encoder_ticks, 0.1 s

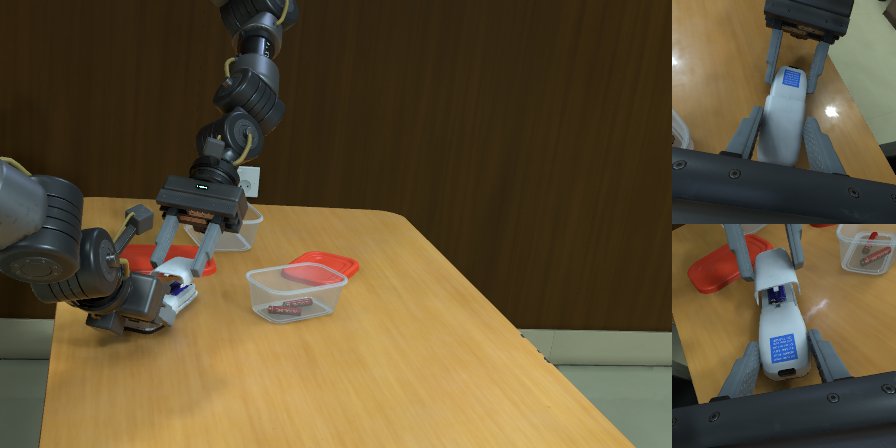R joints 27 34 -76 82 -29 10 -161, 360 -64 18, 0 84 -54, 100 0 0, 53. L joints 44 32 -100 95 -17 -4 -142, 365 21 58, 1 -77 -64, -100 -1 0, 46. Torso joints 839. Camera 825 -1073 474, -22 94 -28, 96 26 11
2357,2430,1185,2985,1719,2165,212,53,2554,2409,913,3129,1858,1999,436,46,839

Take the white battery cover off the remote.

2358,2430,1185,2984,1717,2165,212,43,2571,2372,931,3112,1843,1978,475,36,839
